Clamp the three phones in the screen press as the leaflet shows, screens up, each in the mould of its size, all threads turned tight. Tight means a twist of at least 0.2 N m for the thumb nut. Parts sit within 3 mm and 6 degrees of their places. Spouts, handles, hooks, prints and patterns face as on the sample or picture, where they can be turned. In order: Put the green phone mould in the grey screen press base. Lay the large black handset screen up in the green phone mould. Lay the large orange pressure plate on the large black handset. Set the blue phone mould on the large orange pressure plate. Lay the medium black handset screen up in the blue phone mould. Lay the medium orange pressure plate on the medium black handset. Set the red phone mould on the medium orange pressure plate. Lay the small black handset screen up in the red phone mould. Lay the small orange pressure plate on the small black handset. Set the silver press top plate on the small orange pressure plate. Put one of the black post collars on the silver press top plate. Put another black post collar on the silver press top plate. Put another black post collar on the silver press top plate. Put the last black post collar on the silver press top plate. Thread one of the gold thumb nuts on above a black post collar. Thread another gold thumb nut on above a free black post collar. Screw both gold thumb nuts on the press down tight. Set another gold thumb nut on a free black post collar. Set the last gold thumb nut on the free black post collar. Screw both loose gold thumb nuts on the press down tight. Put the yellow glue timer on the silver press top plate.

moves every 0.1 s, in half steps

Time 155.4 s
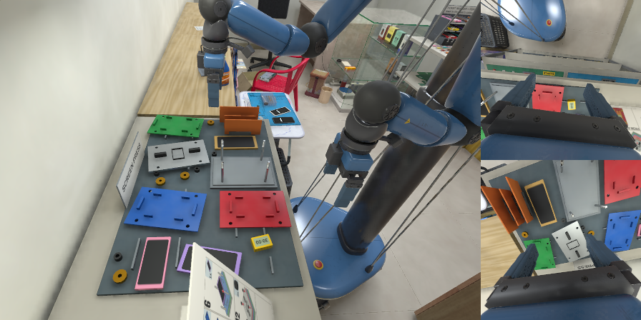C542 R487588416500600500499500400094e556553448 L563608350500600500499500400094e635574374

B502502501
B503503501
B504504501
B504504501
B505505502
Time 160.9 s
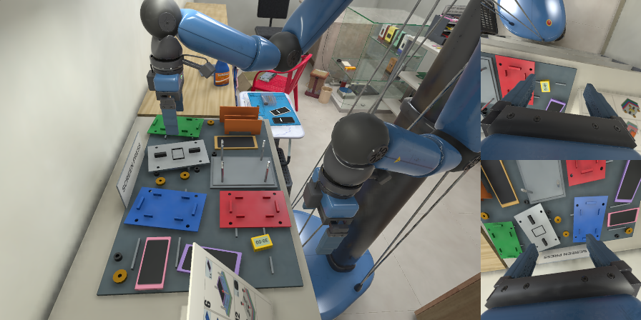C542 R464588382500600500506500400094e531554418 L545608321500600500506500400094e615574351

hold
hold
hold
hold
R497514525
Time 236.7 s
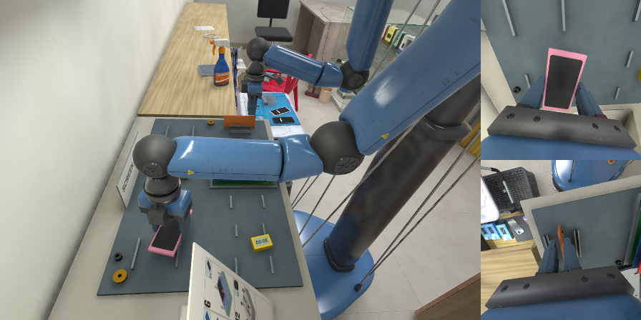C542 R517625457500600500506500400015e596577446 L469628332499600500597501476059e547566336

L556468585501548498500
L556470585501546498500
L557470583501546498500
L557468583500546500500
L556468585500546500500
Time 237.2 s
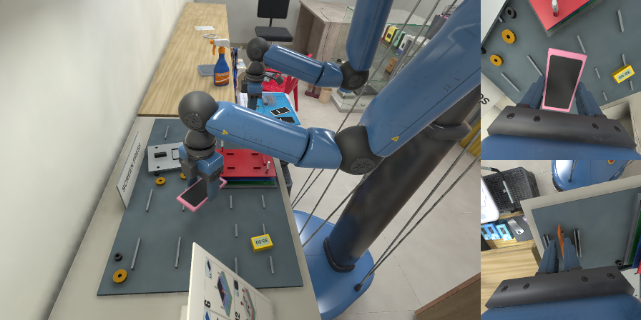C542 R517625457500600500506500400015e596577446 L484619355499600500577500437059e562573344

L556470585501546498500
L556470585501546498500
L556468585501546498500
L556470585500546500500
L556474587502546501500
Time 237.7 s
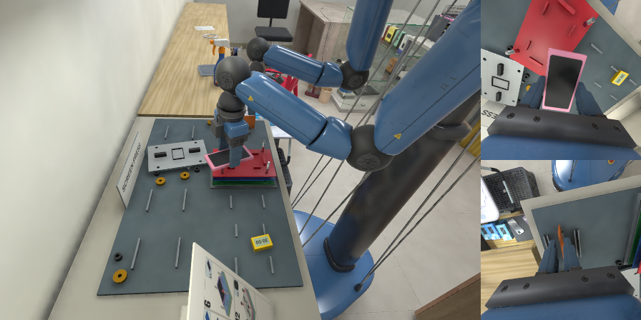C542 R517625457500600500506500400015e596577446 L500611378499600499543500410059e570575349

L555484584502546501500
L547514572501542498500
L537546556499538497500
L522562533501530498500
L509562513502520501500
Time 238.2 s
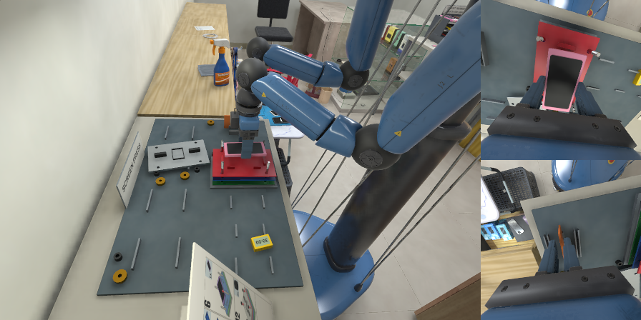C542 R518625457500600500506500400015e596577446 L510618393500600500511499401059e575576351

L503540504502510501500
hold
L500500500
hold
hold
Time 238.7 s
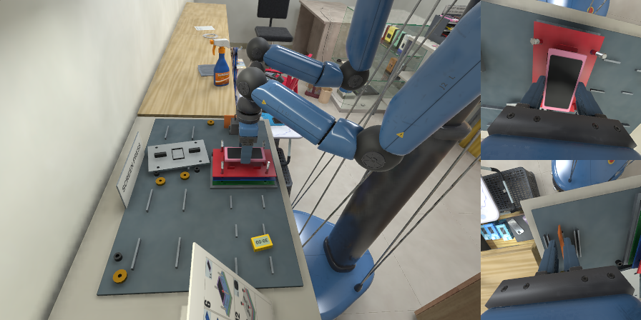C542 R517625457500600500506500400015e596577446 L510623394500600500507500400059e576576350

hold
hold
L499514502
L497526501
L499524502
L500518500
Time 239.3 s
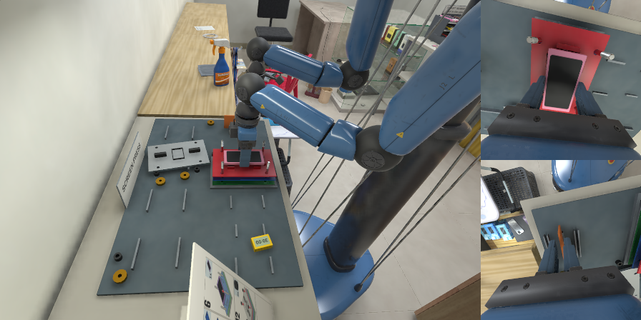C542 R517625457500600500506500400015e596577446 L510628394500600500507500400059e576576350

L500514500
L500512500
L500508500
hold
hold
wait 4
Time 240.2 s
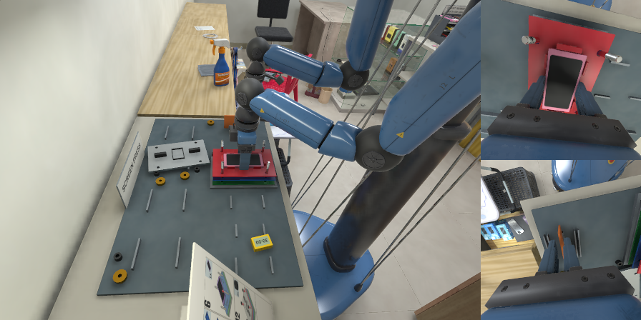C542 R517625457500600500506500400015e596577446 L509630394500600500507500400059e576576350

R500516500
R498530499
R500528500
R500522500
R500518500
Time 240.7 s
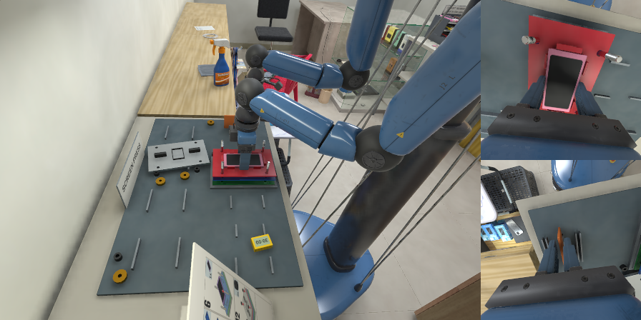C542 R517631457500600500506500400015e596577446 L510630394500600500507500400059e576576350

R500514500
R500508500
hold
hold
R500500500502500501485 L500502500500500500510
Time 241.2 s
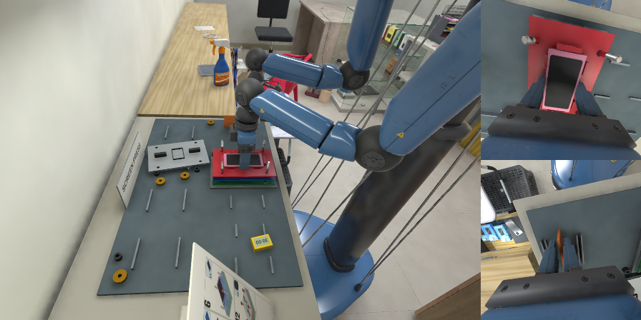C542 R517633457500600500506500400015e596577446 L510631394500600500507500400059e576576350

L500502500500500500508
hold
hold
hold
hold
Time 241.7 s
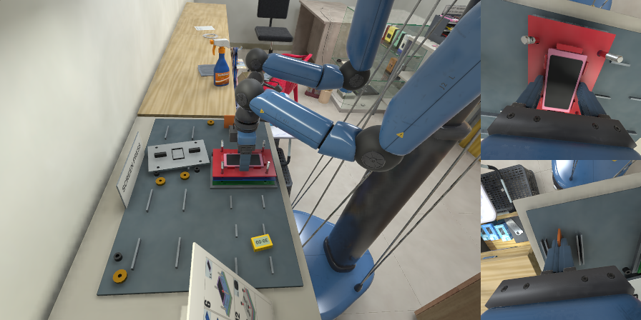C542 R517633457500600500507500400004e596577446 L509631394500600500507500400067e576576350

hold
hold
R500486500 L502474501502500501500
R501472498498500499500 L501448503509500500500
R501454485487500498500 L500434504529500501500
R502440468476500499500 L500428504549500504500
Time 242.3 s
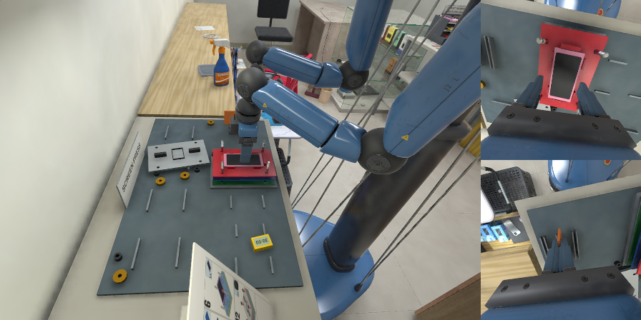C542 R517627456500600496506496400003e596577446 L510621395500599511507511401067e578576348

R505438440463500498500 L502422505558500504500
R505444416455498496500 L503420504558500504506
R504454404451498496500 L501430503549500504500
R503462402451500496500 L499446502537500502500
R504468400451500496500 L498468504520500501500
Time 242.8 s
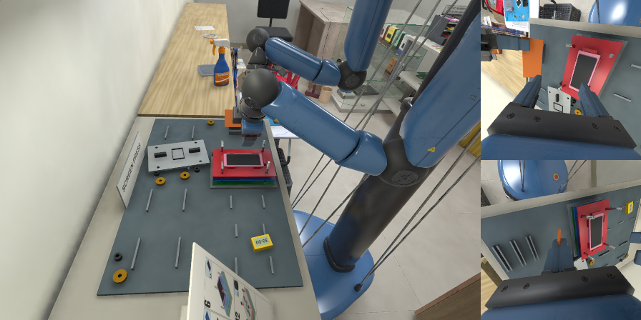C542 R518613434503590458506457410003e594577446 L510602395496583555506555417073e585578342

R505470398448500497500
R506472396448500497500 L502498501
R504472400451502496500
R504476413460502496500 L501500498
R504482433470500499500
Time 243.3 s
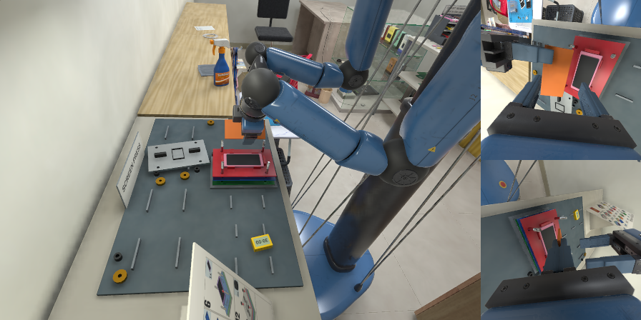C542 R520605405506561421504421439003e596577447 L510600396496582557506557418073e585578342

R502490463483500498500
R500496487
hold
hold
hold
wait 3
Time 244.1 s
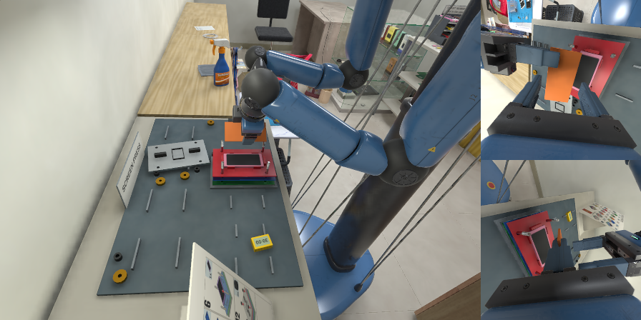C542 R520604402506558418504418443003e596577448 L510601395496582557506557418073e585578342

R502500501499500502500
hold
hold
R500500500
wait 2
L501510507
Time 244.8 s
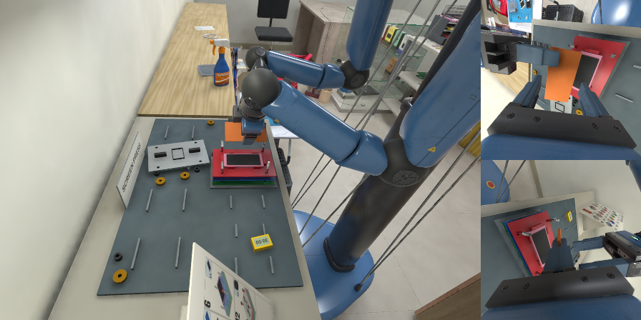C542 R520604402506557418504418443003e596577448 L510601396496582557506557418073e585578342

L501520516501500503500
L501520516
L501514512
L500512509
L500512509500500500481
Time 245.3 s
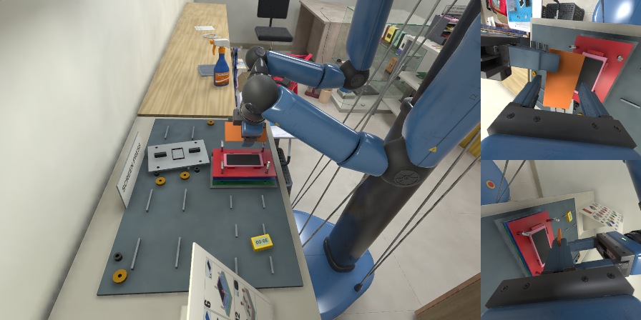C542 R520604402506557418504418443003e596577448 L510605399495582557505558418073e586578342

hold
hold
hold
hold
L500500500
R500500500500500500515 L500500500500500500494
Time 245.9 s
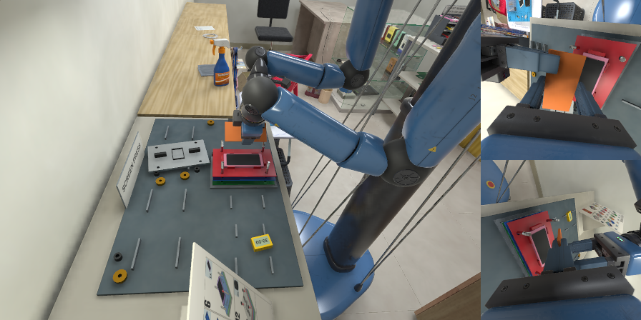C542 R520604402506557418504418443003e596577448 L510606400495582557505558418058e587578342

hold
hold
hold
R501498503 L501500498
R499492511 L500510487491500500500
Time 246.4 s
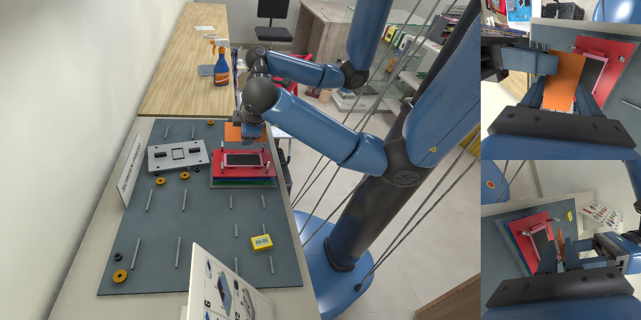C542 R520604403506557418504418443018e596577447 L510607399495582557505557418058e587578342

R498486521 L501522476479500498500
R497482539 L501530480462500495500
R493482552503500499500 L499532488449500495500
R473494551511498501500 L499532493442500496500
R449512537522496504500 L499532493442500496500
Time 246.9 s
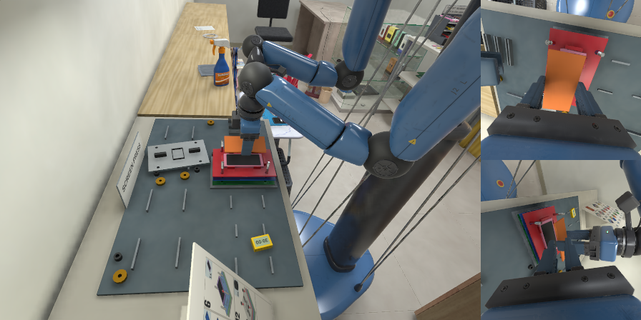C542 R516601414506562422505422438018e591578447 L510615395498599517507517402058e580577346

R426534515535492506500 L499534493457500497500
R411548497547490507500 L499536493475500497500
R403552489553490510500 L501524494
R402552486553490510507 L502508496
R404550487551490509500
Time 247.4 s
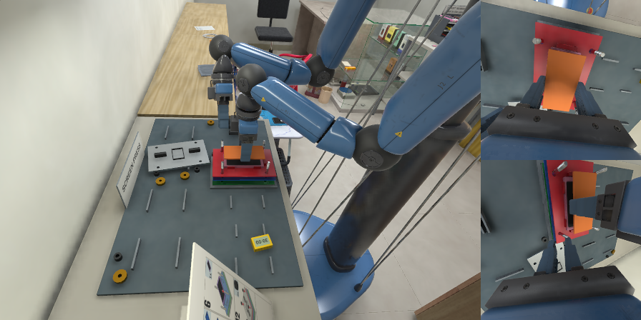C542 R490615413506590458518457411021e568576447 L510622394500600500507500400058e576576351

R405550490551488509500
R406548492550490511500 L499500502
R412544493548492512500
R438548494536492509500
R466548497522494504500
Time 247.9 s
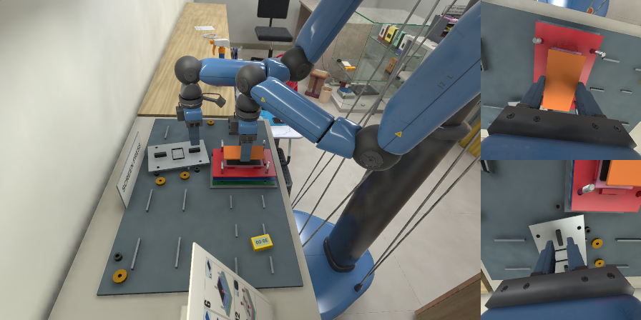C542 R469628411501600497528497404025e545568436 L510622394500600500507500400058e576576351

R487532500512498503500
hold
L502498501
hold
hold
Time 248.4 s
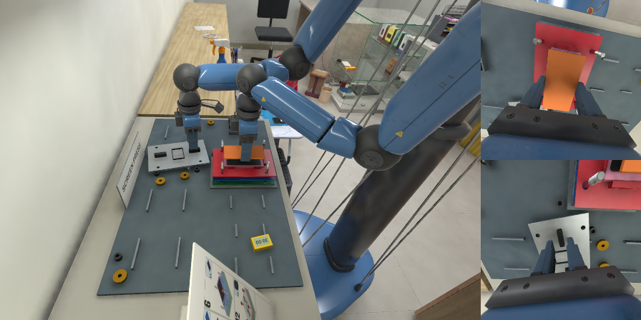C542 R468631411500600500528500404025e544567435 L510622394500600500507500400058e576576350

hold
hold
L502518501
L502536501
L502532501
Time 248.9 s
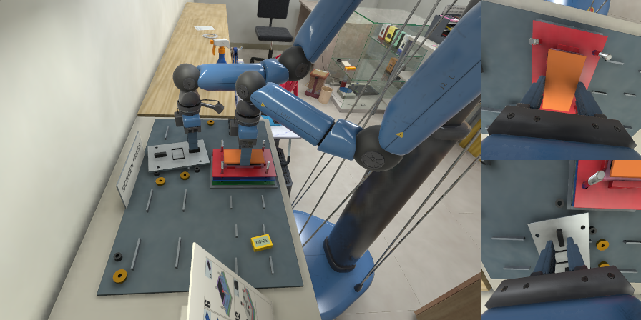C542 R468631411500600500528500404025e544567435 L510627394500600500507500400058e576576350

R500500500 L503520499
L501510498
L500504500
hold
hold
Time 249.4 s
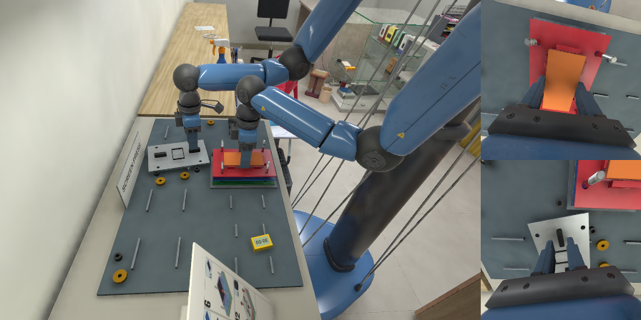C542 R468631411500600500528500404025e544567435 L510629394500600500507500400058e577576350

hold
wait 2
R501514498
R501526498
R500524500
R500518500
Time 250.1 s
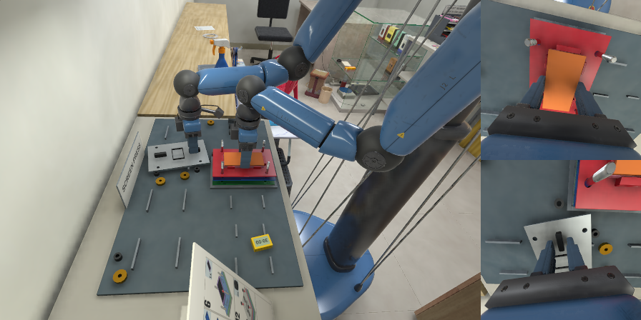C542 R468636411500600500528500404025e543567435 L510629394500600500507500400058e577576350

R500514500
R500512500
R500508500
hold
hold
R502500501500500500475 L500500500500500500510
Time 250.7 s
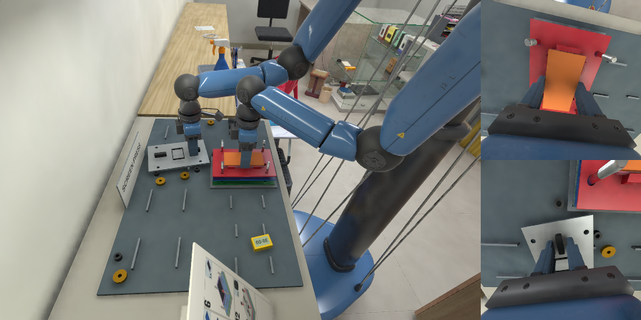C542 R467638411500600500528500404025e543566435 L510629394500600500507500400058e577576350

L500500500500500500509
hold
hold
hold
hold
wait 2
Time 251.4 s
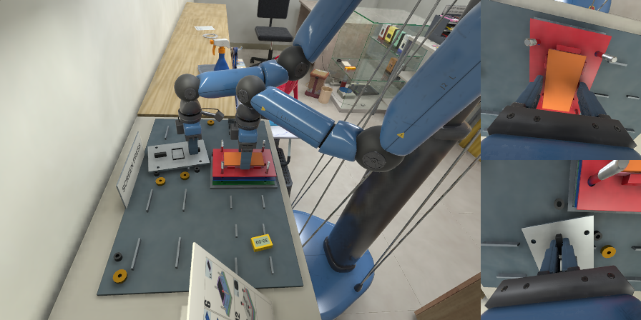C542 R468638411500600500528500404011e543567435 L510629394500600500507500400067e577576350

L499472497
R500496500 L493444492499500502500
R500484500 L471438473497498505500
R498466499 L451448450497496510500
R498438499 L437466434498494513500
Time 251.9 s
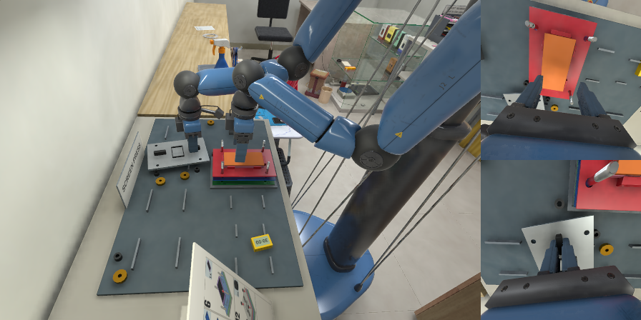C542 R468635411500600500528500404011e543567435 L504617388495600499508500400067e574576350

R504414497 L427484427498494513464
R519412494500504500500 L424498423497496512500
R539424488500506500500 L425506421497496512500
R568444480500508500500 L424512423498494513500
R591464473500510500500 L426516424497494514500
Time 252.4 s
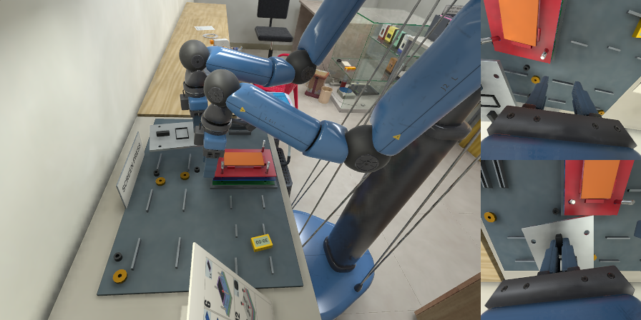C542 R476614408500600500524500403011e550570435 L483616367485599497513499401040e567574347

R603482470500512500500 L426518424497496514500
R606494469498512499500 L426520424497496512500
R606500469498512499500 L426520424497494512500
R604504468501512498500 L425520426497494514500
R603506470501510498500 L423522425497496514500
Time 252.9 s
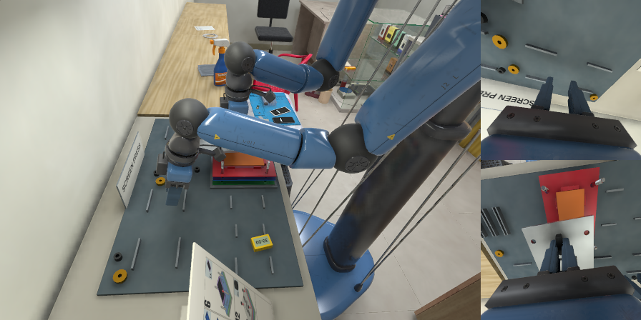C542 R505612400500600500513500401011e570576439 L462622345474596494518499402031e557571343

R599506470498510499500 L424522423497496514500
R578510478498508499500 L426520424497496514500
R552512485500506500500 L427520427498496513500
R527508491 L428520429498494513500
R508504497 L435522437497494512500
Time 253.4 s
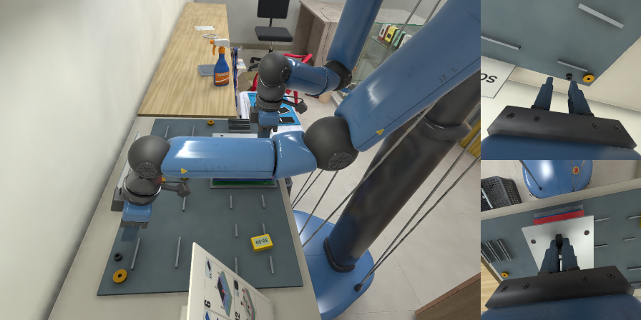C542 R523614395500600500507500400011e581578445 L441627324463592491523500403031e542563336

L455532456498498508500
L474538476499500506500
L491526491
L500508500
hold
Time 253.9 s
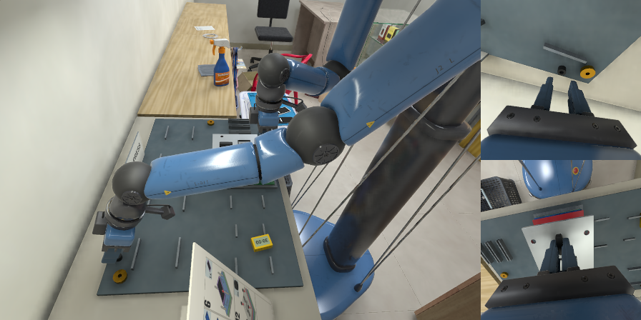C542 R523615395500600500507500400011e581578445 L434634317459591490524500403031e535558333

L501500503
hold
hold
hold
hold
